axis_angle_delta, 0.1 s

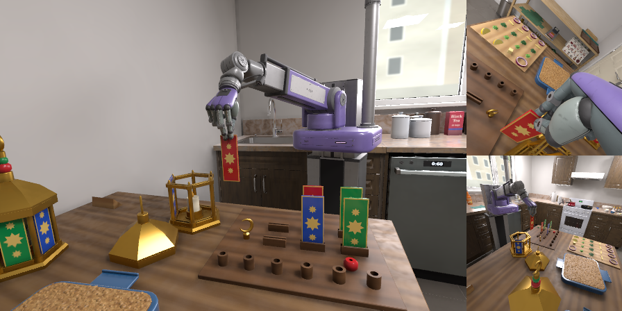R 701 -33 1128, 1 1 -100, 96 29 1, 0, tips 15 41 121, 23 53 121, 6 53 123, -8 29 64, -17 31 57. Base. Camera 1231 412 1200, -76 -62 -19, -62 78 -6

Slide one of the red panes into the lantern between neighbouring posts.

position: -1.1 -5.3 1.6; rotation: -0.40 0.26 -0.88 1.1; thumb: 1.0 4.8 -4.1; index: -0.6 -2.5 -1.4; middle: -0.3 -2.9 -2.0; ring: 0.0 0.0 -0.1; little: 0.0 0.0 0.1
base: 0.0 0.0 0.0
